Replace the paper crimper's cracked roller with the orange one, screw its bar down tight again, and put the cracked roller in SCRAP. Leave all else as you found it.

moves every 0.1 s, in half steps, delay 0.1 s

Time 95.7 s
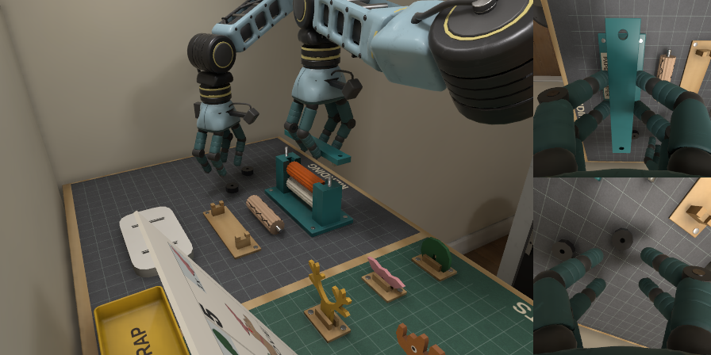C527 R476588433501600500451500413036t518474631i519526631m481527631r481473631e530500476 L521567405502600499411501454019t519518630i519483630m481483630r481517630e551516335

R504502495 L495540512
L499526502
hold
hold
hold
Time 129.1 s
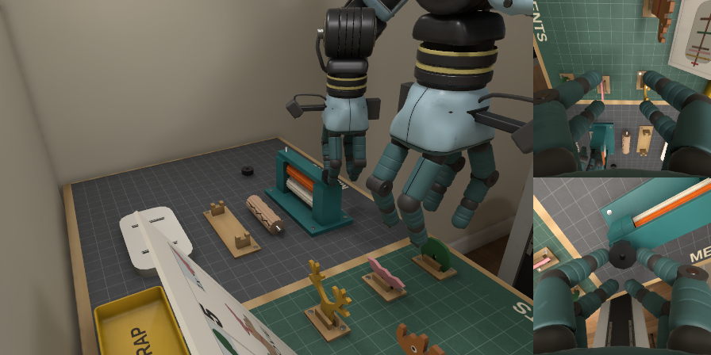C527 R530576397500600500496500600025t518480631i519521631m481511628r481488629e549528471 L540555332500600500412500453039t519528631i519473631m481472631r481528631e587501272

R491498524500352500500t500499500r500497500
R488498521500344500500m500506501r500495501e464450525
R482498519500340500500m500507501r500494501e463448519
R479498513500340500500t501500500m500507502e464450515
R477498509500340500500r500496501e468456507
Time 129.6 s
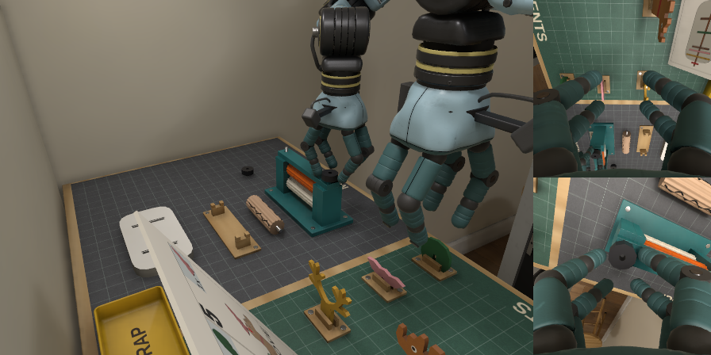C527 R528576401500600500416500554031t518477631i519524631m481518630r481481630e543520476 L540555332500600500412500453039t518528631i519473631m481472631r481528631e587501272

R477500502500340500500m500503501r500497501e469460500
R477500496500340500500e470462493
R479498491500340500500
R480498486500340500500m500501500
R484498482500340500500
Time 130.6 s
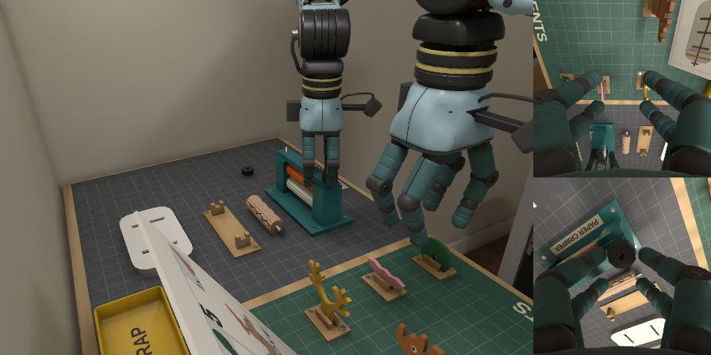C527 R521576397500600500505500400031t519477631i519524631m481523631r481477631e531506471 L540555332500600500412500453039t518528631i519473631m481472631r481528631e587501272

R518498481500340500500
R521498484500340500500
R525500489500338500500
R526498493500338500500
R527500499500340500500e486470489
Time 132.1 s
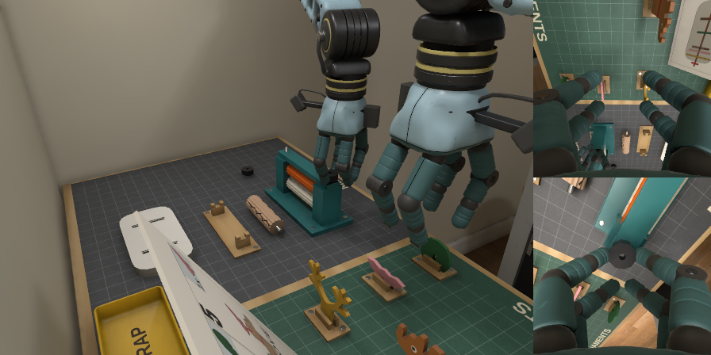C527 R530576395500600500553500585020t519482630i519519631m481506627r481494627e525493466 L540555332500600500412500453039t519528631i519473631m481472631r481528631e587501272

Rt499515495i500477491m500492497r500508497
R502498501500508500500t499513495i500478491m500493497r500507497
R498498496500548500500t500513496i500479492m500494497r500506497
R492498491500596500500t500512496i500481493m500495498r500504498
R486498489500632500500t500510497i500483494m500497499r500503499
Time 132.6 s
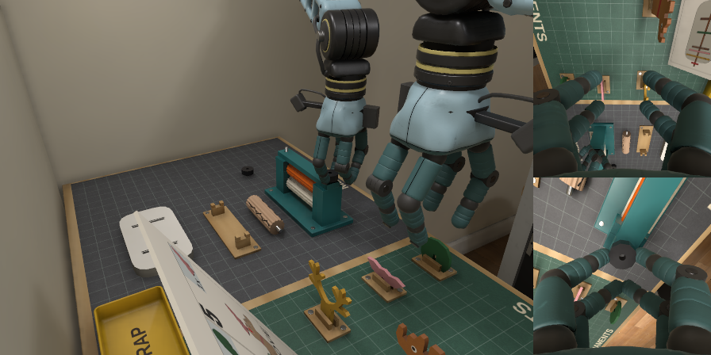C527 R529576394500600500558500581020t518482630i519519631m481506627r481494627e525494466 L540555332500600500412500453039t518528631i519473631m481472631r481528631e587501272

R480498489500650500500t500510497i500485495m500498500r500502500e507524498
R478498495500658500500t500509498i500486496m500499500r500501500
R477498499500660500500t500508498i500488496m500501500r500499500
R478500505502660501500t500507498i500489496m500502500r500498500
R478500511502660501500t500505498i500492497m500504501r500496501
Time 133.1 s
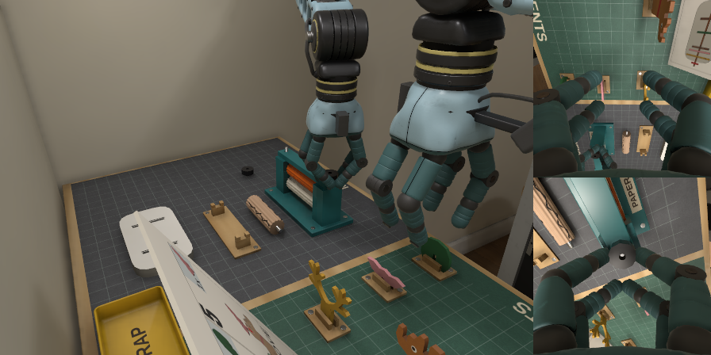C527 R525576393501600500600499497021t518482631i519519631m481507628r481493628e527499466 L540555332500600500412500453039t518528631i519473631m481472631r481528631e587501272

R480500515500660500500t500504499i500493498m500505502r500495502
R483498520499662502500e516522521
R489498522500662500500t501508498i499490497m500499500r500501500e516520524
R492498525500660500500i499489497m500496499r500504499
R500500526500660500500i499489497
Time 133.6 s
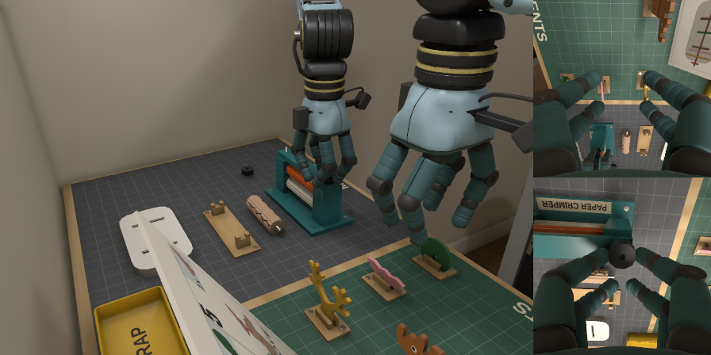C527 R521576395500600500543500409021t518481631i519519631m481512629r481488629e530504470 L540555332500600500412500453039t518528631i519473631m481472631r481528631e587501272

R504500527500660500500t500507498i499490497m500499500r500501500
R511500525500660500500t500505499i499492498m500503501r500497501
R515500523500660500500t500504499i499494498m500505501r500495501e525526523
R519498518500660500500i499495498m500505501r500495501
R521498515500662500500t500503499i499496499m500504501r500496501
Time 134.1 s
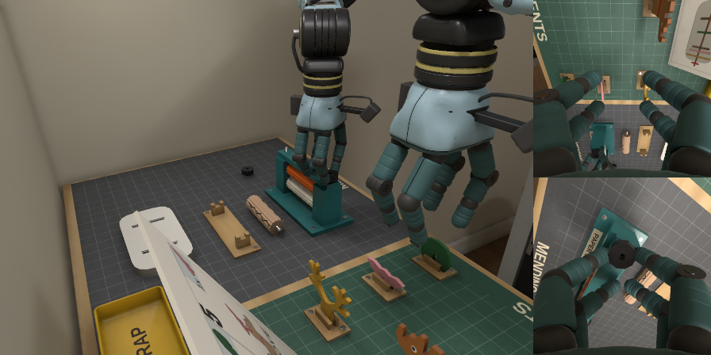C527 R522576400500600500439500421021t519481631i519519631m481511629r481489629e535510475 L540555332500600500412500453039t518528631i519473631m481472631r481528631e587501272

R525500510500662500500i499496499
R527500505500662500500t500506498i499493498m500499500r500502500
R527500499500660500500t500508497i499490496m500495498r500505498e528538497
R526500493500660500500t500509497i499488496m500494498r500506498e528538492
R523500488500660500500i499489496e528542485
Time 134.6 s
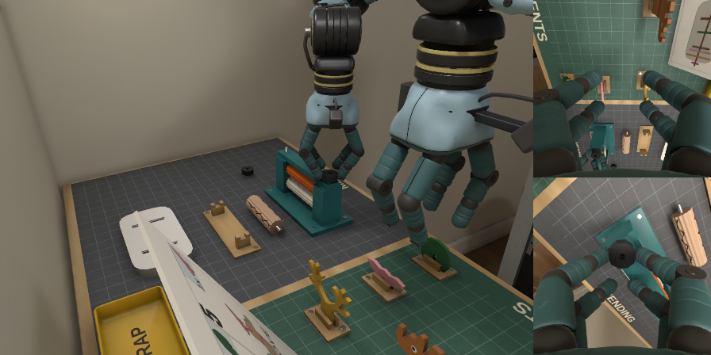C527 R527576402500600500402500518022t518481631i519519631m481513629r481488629e541517477 L540555332500600500412500453039t518528631i519473631m481472631r481528631e587501272

R521500484500662500500i499489496e531546479
R517500480500662500500t501507498i499489497m500499500r500501500e533548473
R511500478500656500500i499489497m500501500r500499500e534546468
R502498481500620500500t502506498i498490497
R502500488500578500500t501505499i499493498
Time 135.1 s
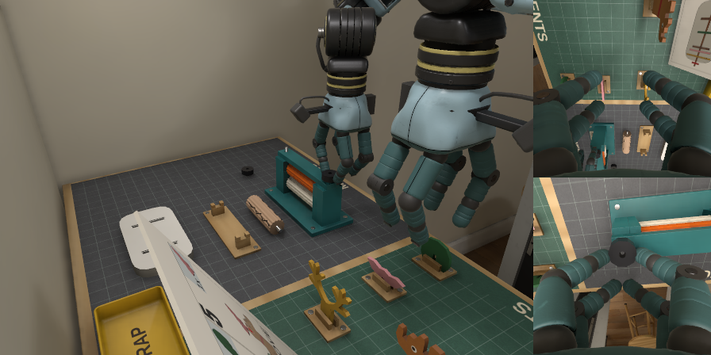C527 R530576399500600500471500596021t518482631i519519631m481508628r481492628e547525473 L540555332500600500412500453039t518528631i519473631m481472631r481528631e587501272

R503498497500540500500t500501499i500498499
R503496500t499499500i500501500
R504484501t500497500i500503500m500502500r500498500
R502472501t500495500i500504500m500505500r500495500e499502494
R502456501t501492500i500508500m500513502r500487502e499504492
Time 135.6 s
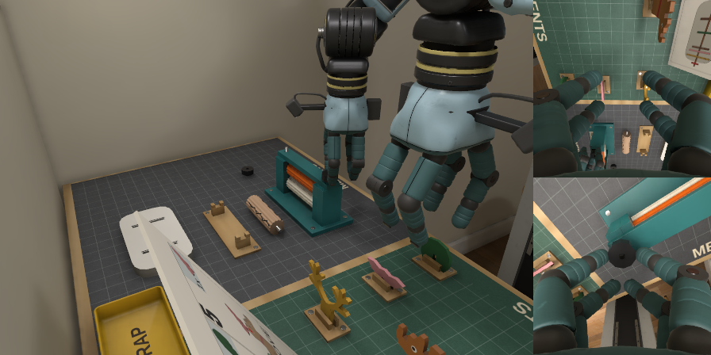C527 R531575397500600500505500600026t517479631i519522632m481510628r481490628e549528471 L540555332500600500412500453039t518528631i519473631m481472631r481528631e587501272

R502448501t501495500i500504500m500514503r500486503e499504489
R502460501e499502489
R502476501m500507501r500493501
hold
hold
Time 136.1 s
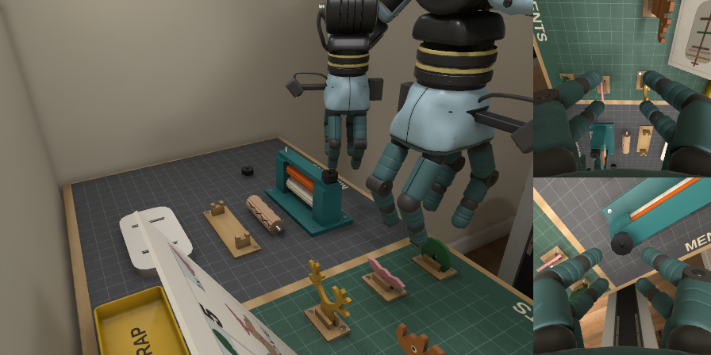C527 R530567397500600500505500600038t518473631i519527632m481524631r481476631e549529469 L540555332500600500412500453039t518528631i519473631m481472631r481528631e587501272

hold
R478500539500462500500
R453500578500424500500
R426500618500396500500
R409500638500384500500
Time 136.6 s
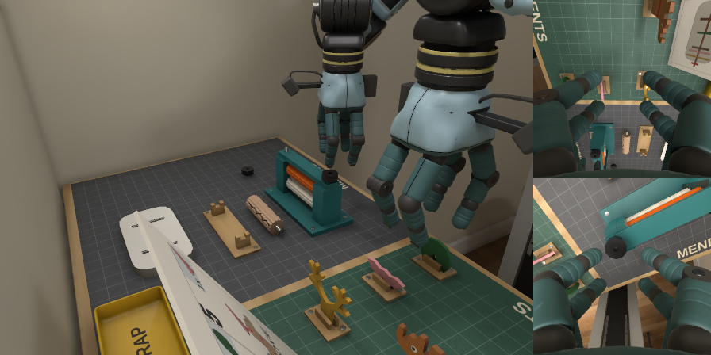C527 R528567401500600500489500599038t518473631i519527632m481526631r481474631e548526474 L540555332500600500412500453039t518528631i519473631m481472631r481528631e587501272

R399498647500380500500
R393498648499378502500
R390498645499376502500
R389502644500376503500
R389514637500376503500
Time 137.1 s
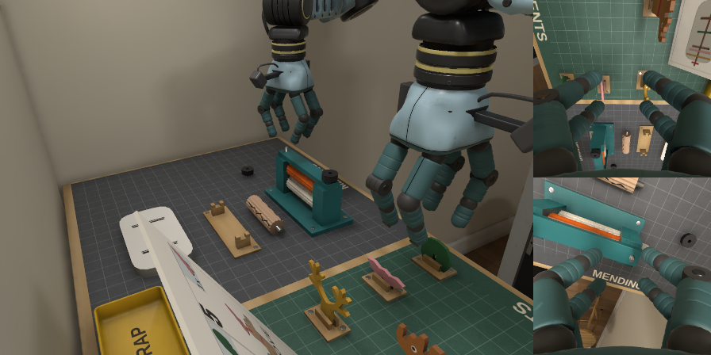C527 R508567429501600500421501561038t518473631i519527632m481526631r481474631e549511493 L540555332500600500412500453039t519528631i519473631m481472631r481528631e587501272

R394534628500376503500
R411568601502376501500
R431598570502376501500e481510476
R454604537502376501500
R470592514500382503500
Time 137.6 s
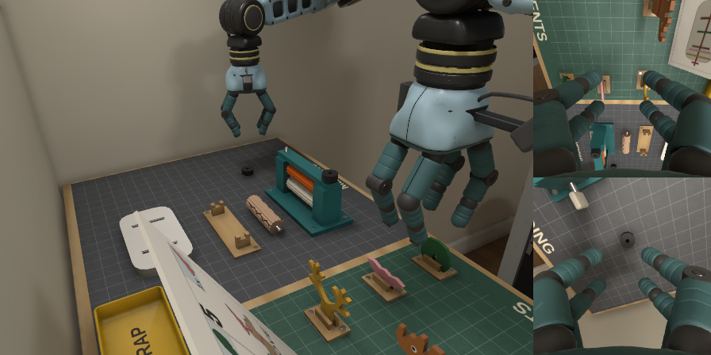C527 R488576452501600499402501481038t518473631i519527632m481526631r481474631e549506496 L540555332500600500412500453039t518528631i519473631m481472631r481528631e587501272

R486562501500414503500
R495532496500450503500
hold
R503504497502492501500
hold
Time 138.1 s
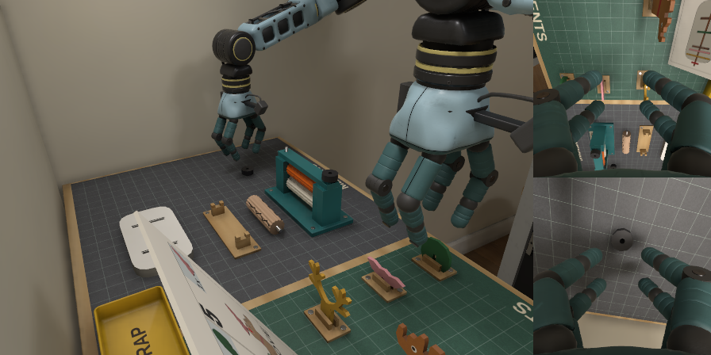C527 R484588454500600500426500433038t518473631i519527632m481526631r481474631e546509492 L540555332500600500412500453039t519528631i519473631m481472631r481528631e587501272

hold
R503522500
R503542500
R504552498
R504548498
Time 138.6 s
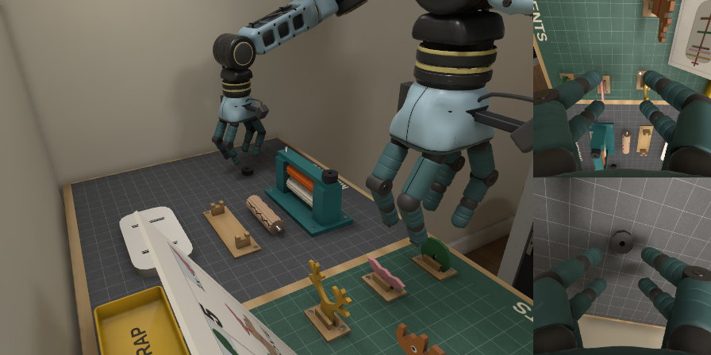C527 R484591454500600500426500432038t518473631i519527632m481526631r481474631e546510491 L540555332500600500412500453039t518528631i519473631m481472631r481528631e587501272

R503534500
R503522500
R503512500
Rt500505500i500494500m500496501r500504501
hold
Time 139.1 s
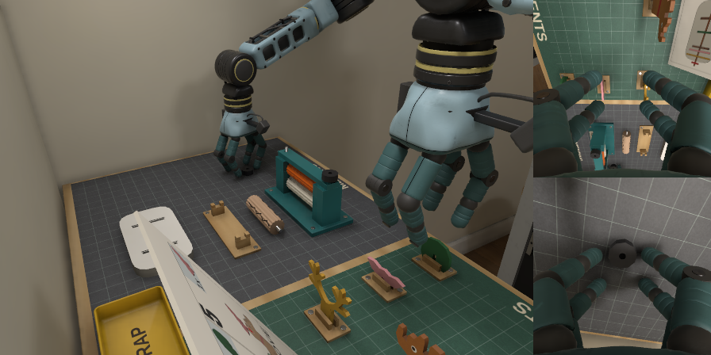C527 R484599454500600500426500432038t518473631i519527632m481526631r481474631e546513488 L540555332500600500412500453039t519528631i519473631m481472631r481528631e587501272

Rt500505500i500494499m500496500r500504500
Rt500505500i500494500m500494500r500506500
Rt500505500m500494500
Rt500508497i500487496m500487496r500513496
Rt500517493i500473487m500475488r500525488
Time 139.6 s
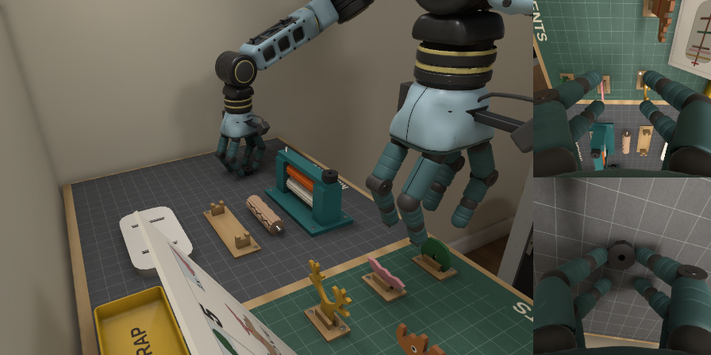C527 R484599454500600500426500432024t518480631i519520632m481519631r481481631e546513488 L540555332500600500412500453039t519528631i519473631m481472631r481528631e587501272

Rt500521490i500467482m500471484r500529484
Rt500517493i500472486m500483491r500517491
R502494501t500516495i500475489m500490496r500510496
R502478501t500514495i500476490m500492497r500509497
R501458498500492500500t500513496i500477491m500493497r500508497
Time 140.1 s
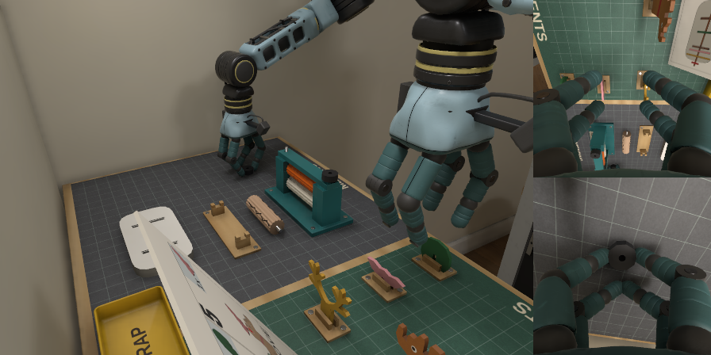C527 R484599454500600500426500432020t518482630i519518631m481506626r481494626e546513488 L540555332500600500412500453039t519528631i519473631m481472631r481528631e587501272

R498440493500454500500t500512496i500480492m500494498r500506498
R493428486500408500500t500510497i500482494m500497499r500503499
R493420481500374500500t500509498i500485495m500499500r500501500
R496418476500356500500t500507498i500487495m500501500r500499500e483460512
R504418470500350500500t500506498i500489496m500502500r500498500e485462511
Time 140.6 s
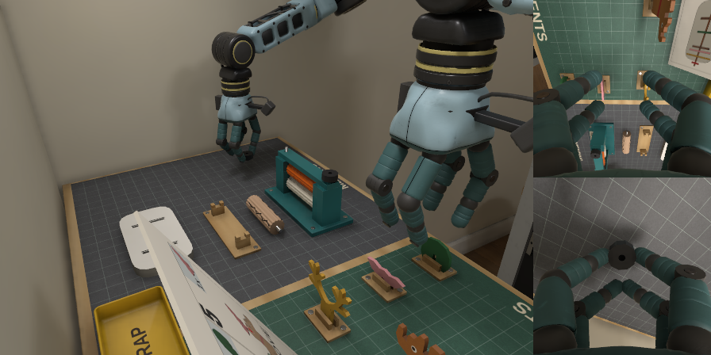C527 R483588452500600500457500410021t518481631i519518631m481507627r481494627e545509491 L540555332500600500412500453039t519528631i519473631m481472631r481528631e587501272

R515420466500348500500t500505498i500491497m500504501r500496501e487460513
R530424457500348500500t500504499i500492498m500504502r500495502
R545432452501348498500t500506499i500490497m500502501r500498501
R560446443501346498500t500509498i500486495m500496499r500504499
R570460441501346498500t500510497i500485495m500495498r500506498
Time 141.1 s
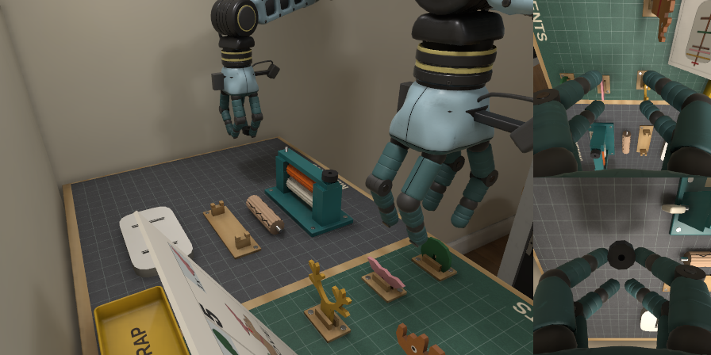C527 R486572445499600500556500417022t518480631i519519631m481511629r481489629e543501494 L540555332500600500412500453039t519528631i519473631m481472631r481528631e587501272

R578476440501346498500t500508497i500487495m500497498r500503498
R583488441500348500500t500506498i500489496m500502500r500498500
R586494444498348499500t500504498i500492497m500504501r500495501
R585500448500348497500t500504499m500505502r500495502
R577508460501348498500t500507498i500489496m500500501r500500501e496494499
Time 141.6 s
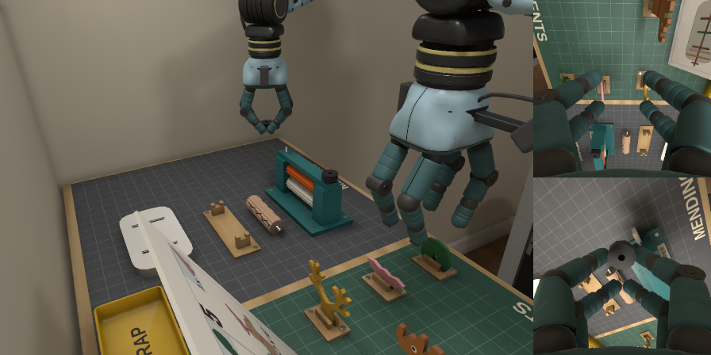C527 R501567433499600500600501508021t518481631i519519631m481509628r481491628e544500495 L540555332500600500412500453039t518528631i519473631m481472631r481528631e587501272

R565516471500354500500t500510497i500484494m500494498r500506498
R545516483498394499500t500512496i500482493m500491496r500510496
R525510492498438499500m500493497r500507497
Rt500509497i500485494m500498499r500502499
Rt500508498i500486495m500501500r500499500
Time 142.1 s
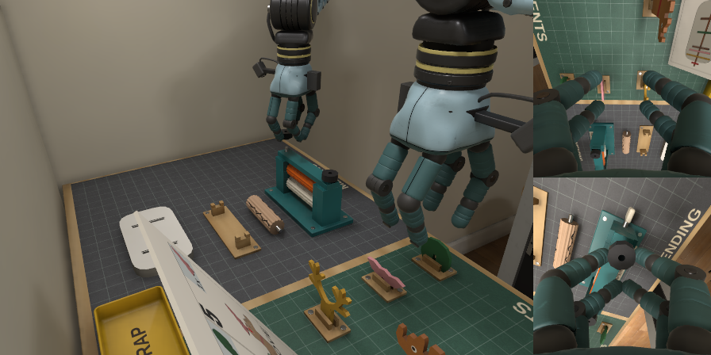C527 R512570427500600500560500580020t518481631i519518631m481507627r481494627e543499495 L540555332500600500412500453039t518528631i519473631m481472631r481528631e587501272

Rt500507498i500488496
Rm500501500r500498500
R502500501t500507498i500489496
R502510501i500488496r500500501
R503520503t500509498i500486496m500499500r500502500
R504526501t500509497i500485495m500497499r500503499
